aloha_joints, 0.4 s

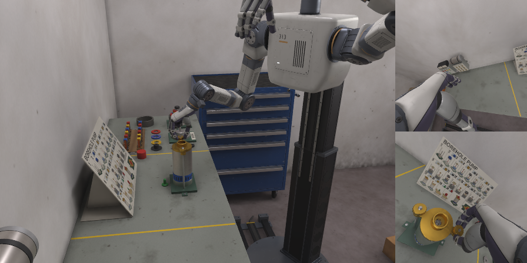R joints -9 20 -2 125 -5 -86 43, 432 -313 1008, 0 1 -100, 84 -55 0, 20, tips 15 28 124, 24 63 125, 6 64 125, -10 41 57, -21 41 52. L joints 117 45 -76 101 85 -98 55, 531 192 1496, 0 0 -100, -100 0 0, 96, tips 15 12 123, 21 -106 124, 4 -106 125, -13 -107 122, -28 -104 102. Torso joints 914. Base. Camera 1175 795 1589, -56 -74 -39, -80 61 -1
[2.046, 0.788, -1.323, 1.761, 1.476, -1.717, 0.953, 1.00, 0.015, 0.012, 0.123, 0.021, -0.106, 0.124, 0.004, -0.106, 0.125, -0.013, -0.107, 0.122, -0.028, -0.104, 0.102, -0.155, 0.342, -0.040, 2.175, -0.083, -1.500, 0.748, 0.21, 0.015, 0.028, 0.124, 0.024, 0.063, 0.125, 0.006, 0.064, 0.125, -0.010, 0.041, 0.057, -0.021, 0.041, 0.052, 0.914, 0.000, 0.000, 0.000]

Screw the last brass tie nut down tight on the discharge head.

[2.047, 0.788, -1.323, 1.762, 1.477, -1.718, 0.955, 1.00, 0.015, 0.012, 0.123, 0.021, -0.106, 0.124, 0.004, -0.106, 0.125, -0.013, -0.107, 0.122, -0.028, -0.104, 0.102, -0.102, 0.237, -0.067, 2.145, -0.289, -1.629, 0.894, 0.24, 0.015, 0.026, 0.124, 0.024, 0.066, 0.125, 0.006, 0.066, 0.125, -0.009, 0.041, 0.058, -0.021, 0.040, 0.052, 0.914, 0.000, 0.000, 0.000]
